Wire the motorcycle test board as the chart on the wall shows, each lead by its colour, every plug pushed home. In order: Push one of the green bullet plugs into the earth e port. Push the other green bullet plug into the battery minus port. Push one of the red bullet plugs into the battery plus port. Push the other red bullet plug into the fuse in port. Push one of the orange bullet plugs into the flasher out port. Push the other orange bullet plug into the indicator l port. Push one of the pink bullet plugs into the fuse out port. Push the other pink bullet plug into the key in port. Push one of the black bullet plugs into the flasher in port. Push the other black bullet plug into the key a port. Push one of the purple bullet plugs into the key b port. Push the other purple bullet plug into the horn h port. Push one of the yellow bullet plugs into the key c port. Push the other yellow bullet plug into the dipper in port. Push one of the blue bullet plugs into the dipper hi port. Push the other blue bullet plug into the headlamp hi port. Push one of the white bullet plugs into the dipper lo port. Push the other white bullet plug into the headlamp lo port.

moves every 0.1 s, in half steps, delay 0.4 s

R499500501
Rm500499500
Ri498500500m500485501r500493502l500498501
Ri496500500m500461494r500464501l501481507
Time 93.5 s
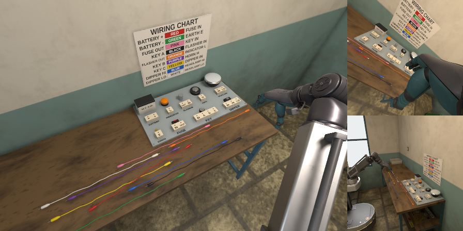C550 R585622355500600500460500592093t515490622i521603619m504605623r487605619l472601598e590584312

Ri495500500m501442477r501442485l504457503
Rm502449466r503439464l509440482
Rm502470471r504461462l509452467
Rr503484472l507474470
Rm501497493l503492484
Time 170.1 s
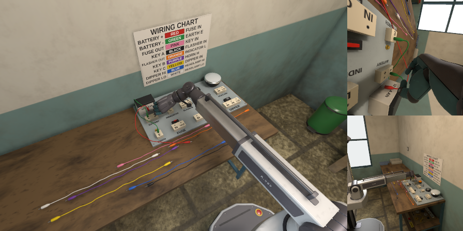C550 R473680418433561542447500415004t518531604i518564605m506536587r491532578l481532570e533648402

R500496503
R501486501e497488500
R501474501e500474500
R501464501e500464500
R501456501e499458501
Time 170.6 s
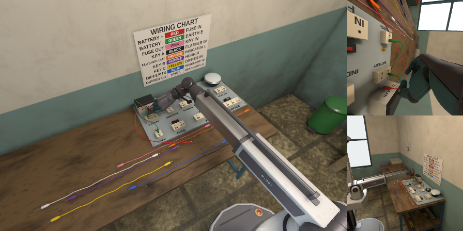C550 R473677418435564541447500415004t518531604i518564605m506536587r491532578l481532570e532645402

R501448501e500450500
R501444501e499446499
R501452501e500452500
R501458501e500458500
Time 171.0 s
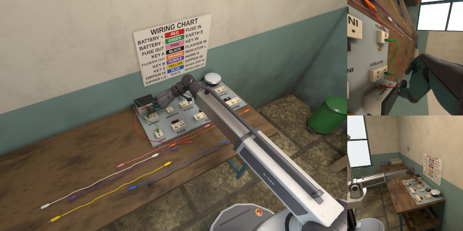C550 R473672418435564540447500415004t518531604i518564605m506536587r491532578l481532570e532640402

R501456501e500456500
R501454501e500454500
R501454501e499454499
R501454501e500454500
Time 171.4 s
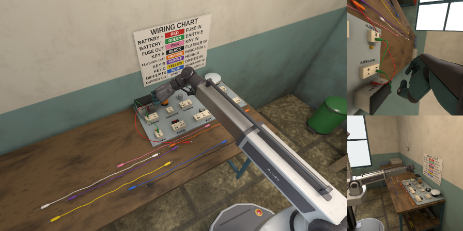C550 R473662418435564541447500415004t518531604i518564605m506536587r491532578l481532570e532629402

R503454500e500456500
R503452500e501454499
R501462501e500462500
R501464501e500464500
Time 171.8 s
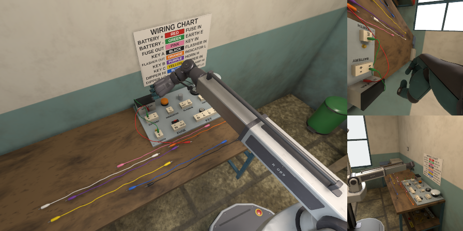C550 R473651418435564541447500415004t518531604i518564605m506536587r491532578l481532570e531619402

R501460501e500460500
R503456503e500456500
R503456503e500456500
R501460501e500460500
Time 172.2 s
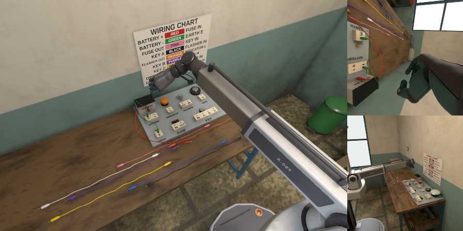C550 R473642418435564541447500415004t518531604i518564605m506536587r491532578l481532570e532610402

R501468501e500466500
R501478501
hold
R501496501
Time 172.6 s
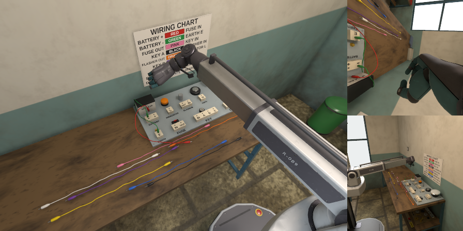C550 R473634418435564541447500415004t518531604i518564605m506536587r491532578l481532570e532601402

hold
hold
hold
R514498489500486497500
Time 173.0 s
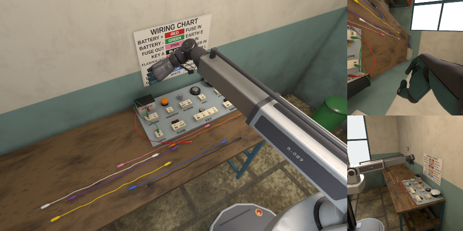C550 R473629418435564540447500415004t518531604i518564605m506536587r491532578l481532570e532596402

R527498476500470494500
R537502466503456492500
R542508457503450489500
R549530448503452480500
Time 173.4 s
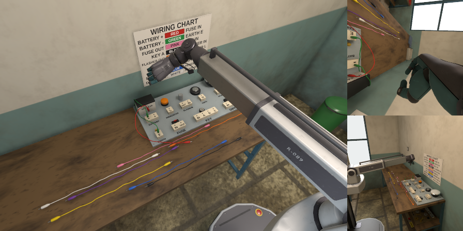C550 R473628418435564541447500415004t518531604i518564605m506536587r491532578l481532570e532596402

R552554442501458470500
R551578443501468465500
R548594449501480459500
R545602452503488455500
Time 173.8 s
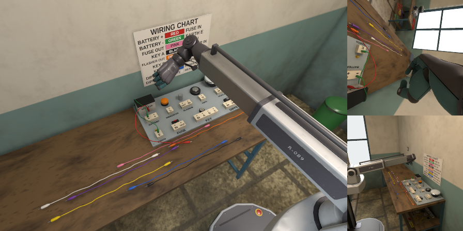C550 R481630409430569520477505403004t518531604i518564605m506536587r491532578l481532570e533594405

R541606456504494450500
R538608462506496449500
R534610463506498446500
R531610466506500446500
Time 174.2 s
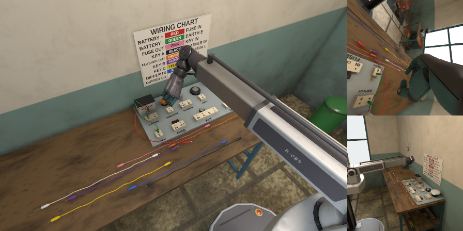C550 R492648396448585508499509400004t518531604i518564605m506536587r491532578l481532570e530601401

R532610467507500445500
R532608467508502446500
R530602467507502450500
R525582474506502460500
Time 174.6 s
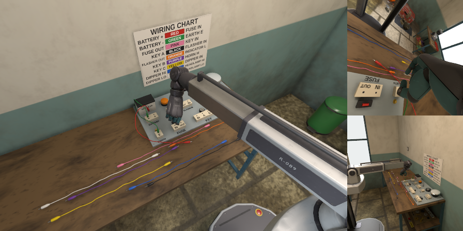C550 R500672388482598511505512401004t518531604i518564605m506536587r491532578l481532570e521616392

R520560480504502470500
R513534490503502483500
R504514496500500492500
R503504500500500497500
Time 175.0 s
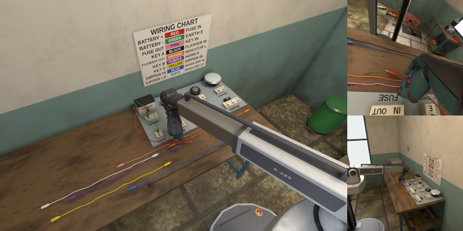C550 R508695381520597516510514401004t518531604i518564605m506537587r491532578l481532570e510637383

hold
hold
hold
R516510496493494507500
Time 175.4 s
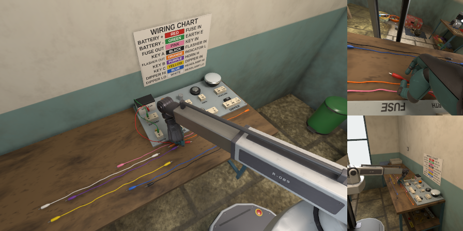C550 R510701379531593517511515402004t518531604i518564605m506537587r491532578l481532570e506646380

R530522490487488513500
R528530491489488511500
R517534494493492507500
R508530500496496504500
R504520501
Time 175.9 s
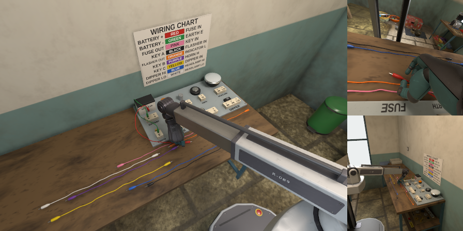C550 R512702378529594516512514402004t518531604i518564605m506537587r491532578l481532570e507647380

hold
R501506501i499501502
Rt500502500i499500502
Rt500505500i500497501
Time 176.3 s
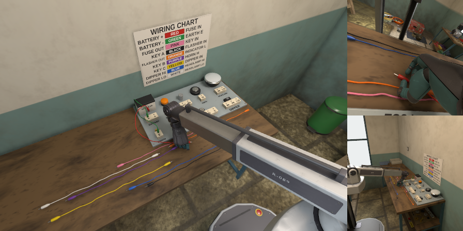C550 R515709376523597513517509402004t518531604i518564605m506537587r491532578l481532570e513653380

R501506504i500497501
Rt500505500i500497501
Rt500503500i500497501
Rt500500499i500500501
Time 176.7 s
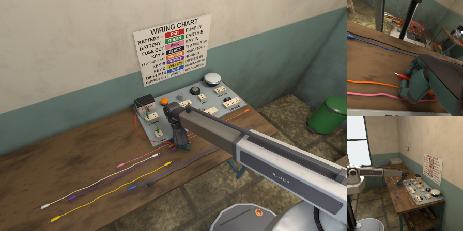C550 R515710376522597512518508402003t518531604i519562603m506537587r491532578l481532570e513653380

Rt500502498i500497499m500499498r500499498l501500499
Rt500505497i501495498m500498496r501499496l502499496
Rm500498496
Rm500498496r500499496l502499496
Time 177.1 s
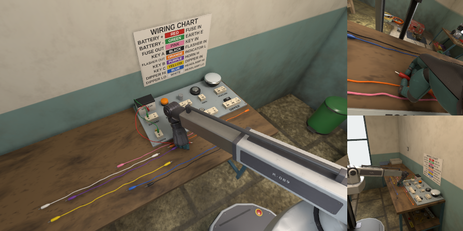C550 R515710376522597512518508402000t518535604i519559603m506536587r491532578l481532570e513653380

Rm500498496r500499496l501499496
Rt500504498m500499496r500499496l501499496
Rt500504498m500499496r500499496l501499496
Ri501495498m500499496r500499496l501500496
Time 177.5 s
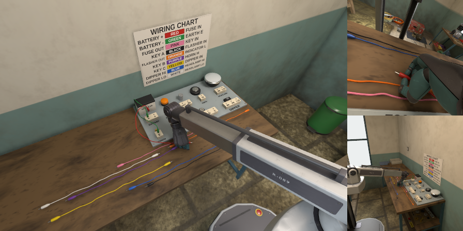C550 R515710376522597512518508402000t518536603i519557603m506535584r492531576l483531567e513654380

Rm500499496r500499496
R501502501t500505497i501494497m500499496r500499496
R501494501t500509495i501491495m500499496r500499496l500501499
R501484501t501510495i502490495m500500496r500500496l500501499
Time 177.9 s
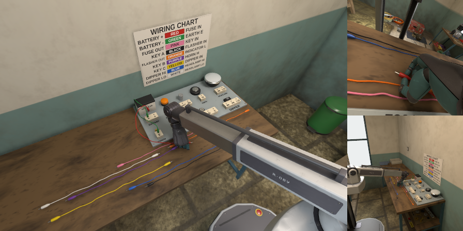C550 R515710377522597512517508402000t518537603i519558603m506533579r492530572l483530563e513654380

R501470501500502503500t501508495i502491495l500500499
R501458504499502507500t501505497i501494497m500500497r500500497l500500499
R499436507494504520500t501504498i497496498r500500497
R496414510493506533500
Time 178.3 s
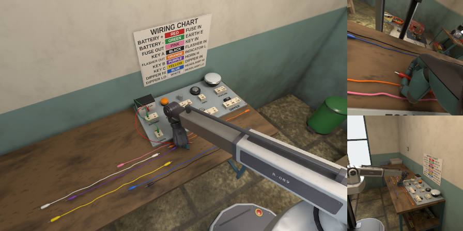C550 R515709377522597512517508402000t518537604i519558603m507532574r492529568l484531558e513653380

R493396513492508542500i500494497
R490388516493510547500t500506496i501493496
R483388517494512545500t501507495i502492495
R476390516494514540500t501508495i502491495
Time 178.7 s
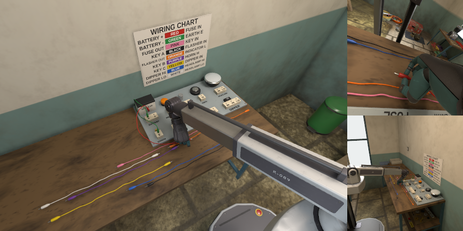C550 R515700377515598510515508401000t517537604i520558604m507532570r492529565l483531556e516644381

R466392517496516533500t501509495i502490494
R458394517499518527500t501510494
R452396517500520523500
R449398517499520521500t501510494i502490494
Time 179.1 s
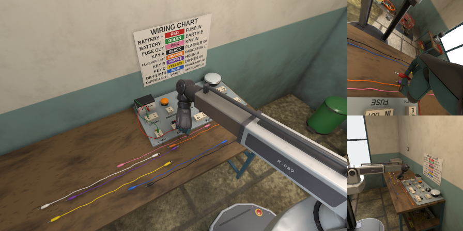C550 R511677379484599506506507400000t517537604i519558604m507532570r492529564l483531556e529623385

R448400516500520520500
R448398516500520520500
R448398516501522521500
R448398518503522520500
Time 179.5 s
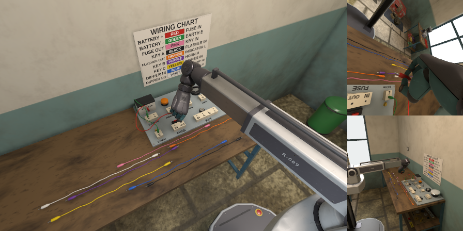C550 R503657382467594508493506400000t517537604i519557603m507532570r492529564l483531556e533606387

R446400517503520520500
R443402517504520518500
R439404519506520517500
R435406520504520516500
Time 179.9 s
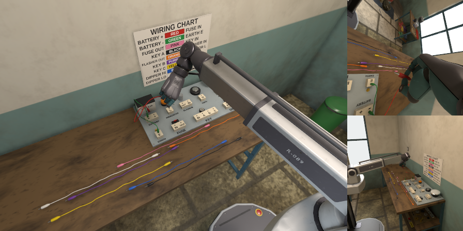C550 R490632386454588515476504403000t517537604i519557603m507532570r492529564l483531556e532589387

R435410523503520514500
R434410521504520513500
R434410521506520511500
R434412521506520511500
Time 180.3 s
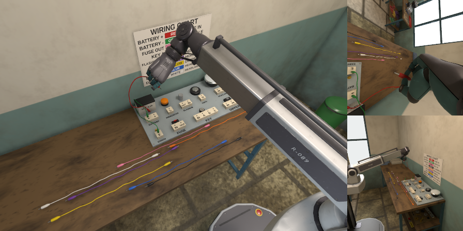C550 R478611390447581525462503408000t517537604i519557603m507532570r492529564l483531556e527574385

R429414517506520511500
R425418510506520511500t500510494i502490493
R418436489506520511500
R412456463506518511500
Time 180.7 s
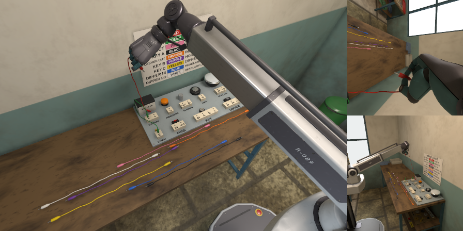C550 R463591394445576535448502414000t517537604i519557603m507532570r492529564l483531556e518559385

R414484442504514507500i500491495
R416502428504512504500
R419512422504510504500
R419514422503508506500
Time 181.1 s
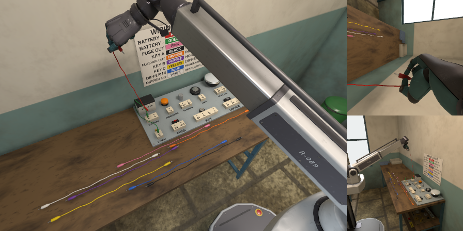C550 R447575396446570546436501423000t516537604i521557603m507532570r492529564l483531556e506546380

R419514422503508506500
R423512427503508503500
R438510438503506503500
R455506455501504504500
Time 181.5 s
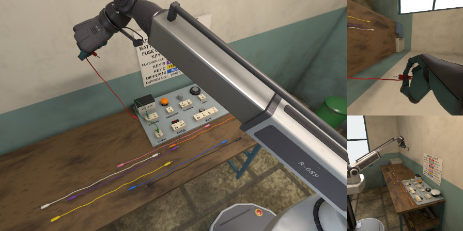C550 R431573384448567552430501429000t514538604i523556603m507532570r492529564l483531556e491546364

R474504475t504509494
R487502490501502501500t504506496i497494496
Rt504503498i497496498
hold
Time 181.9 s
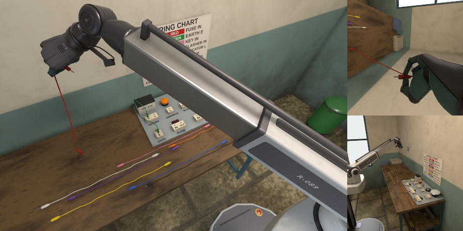C550 R412576367450565557425501434000t514538604i523556603m507532570r492529564l483531556e477549348

R503500503
Rt500503497
hold
hold
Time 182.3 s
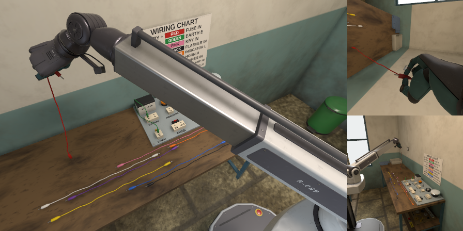C550 R408577363450564559424500435000t516538604i521558604m507532570r492529564l483531556e473550343

hold
hold
hold
hold
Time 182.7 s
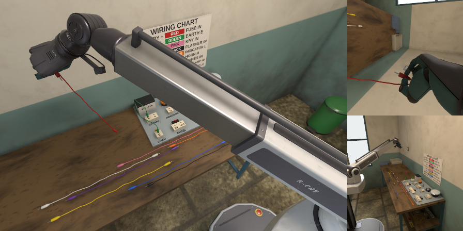C550 R408577363450564559424500435000t517537604i520558604m507532570r492529564l483531556e474551343

hold
hold
hold
hold
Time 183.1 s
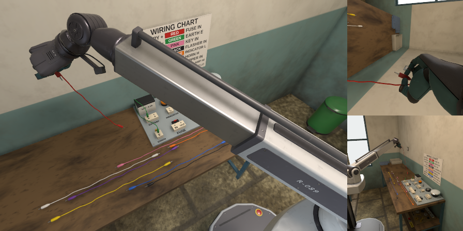C550 R408577363450564559424500435000t517537604i520558604m507532570r492529564l483531556e474551343

hold
hold
hold
hold
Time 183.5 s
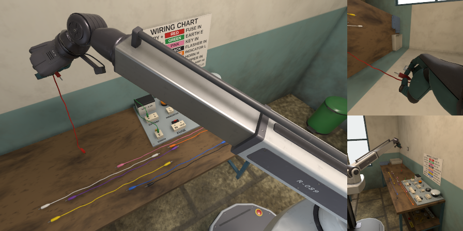C550 R408577363450564559424500435000t517537604i520558604m507532570r492529564l483531556e474551343

hold
Rt500503498i501494496
hold
hold
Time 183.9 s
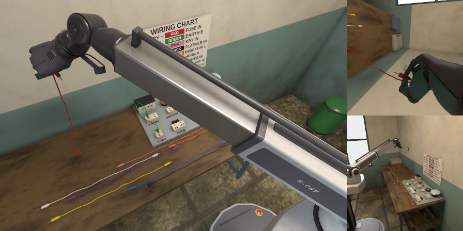C550 R408577363450564559424500435000t517537604i520558604m507532570r492529564l483531556e474551343

hold
hold
hold
hold
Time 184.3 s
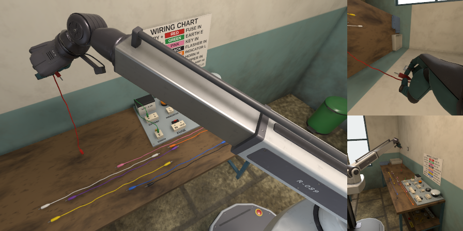C550 R408577363450564559424500435000t517537604i520558604m507532570r492529564l483531556e474551343

hold
hold
hold
hold
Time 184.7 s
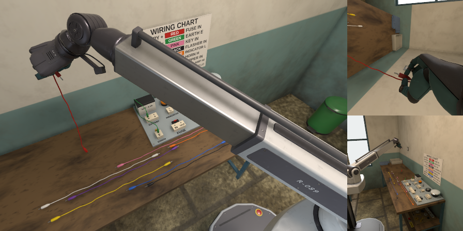C550 R408577363450564559424500435000t517537604i520558603m507532570r492529564l483531556e474551343

hold
hold
hold
hold
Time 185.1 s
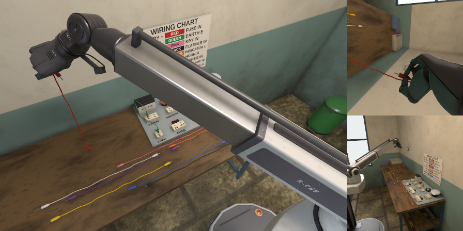C550 R408577363450564559424500435000t517537604i520558603m507532570r492529564l483531556e474551343

hold
R516522496500498500500
R530548487499496499500
R542568483499494499500
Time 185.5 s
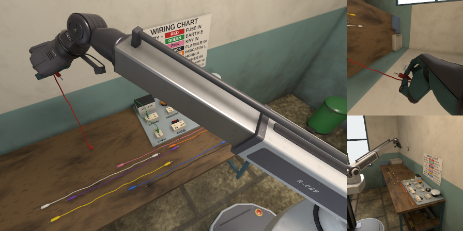C550 R408577363450564559424500435000t517537604i520558603m507532570r492529564l483531556e474551343

R548576483499494501500
R552582493500494500500
R557580508499492499500
R558574530499492499500t499505497i500494497
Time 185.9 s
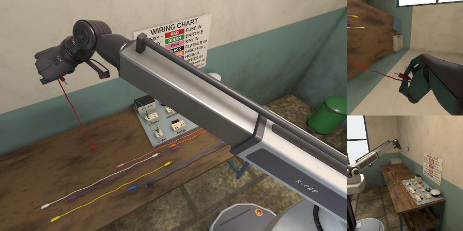C550 R410580362450564558425500434000t517537604i520558603m507532570r492529564l483531556e477555342

R558568547499492499500
R557562559499492499500t500504497
R554556565499492499500
R554554568500492500500
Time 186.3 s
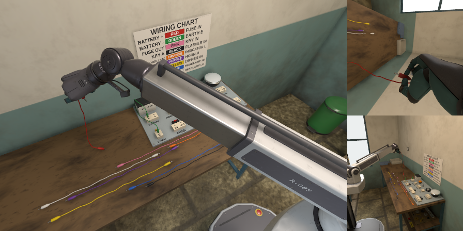C550 R421599359446564555428500430000t517537604i520558603m507532570r492529564l483531556e488570342

R552554569500492500500
R551550573499492499500
R548546576499492499500
R544544581500492497500
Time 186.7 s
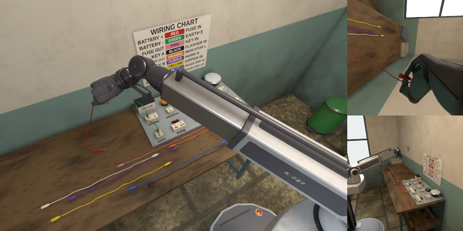C550 R433613370443564551433500426000t515537604i519558603m507532570r492529564l483531556e499582353

R541542586500492497500
R538538589500492500500
R536536589500494500500
R536534589499494499500
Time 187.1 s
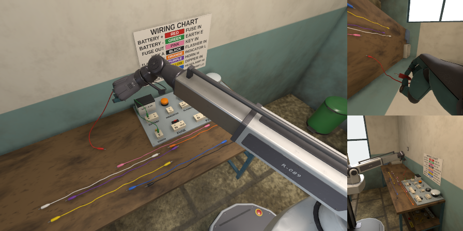C550 R444624385440564547438499422000t516537604i519558603m507532570r492529564l483531556e508592369

R536536589499492499500
R534538588500492500500
R533544581501494499500
R524552555
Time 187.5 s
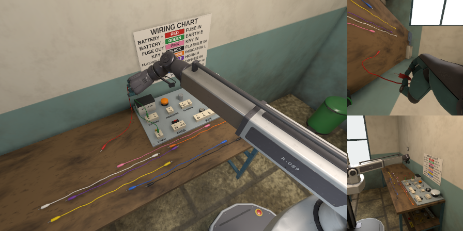C550 R452632404438565544442500418000t516537604i519558604m507532570r492529564l483531556e514599387

R514554531500498500500
R506540511
R503522506
R501512501
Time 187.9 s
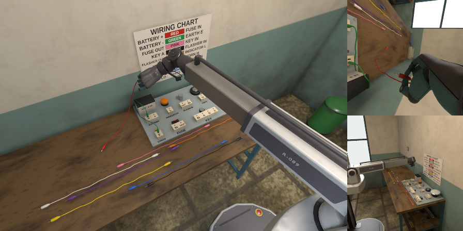C550 R458639420436565540447500415000t516537604i519558604m507532570r492529564l483531556e519606406

R503510500
hold
hold
hold
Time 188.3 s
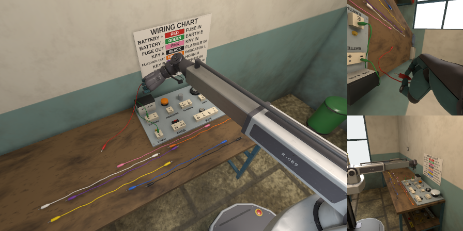C550 R461650426435565539448500415000t516537604i519558604m507532570r492529564l483531556e520614411

hold
R501500501
R501506501
R501518501e499518501
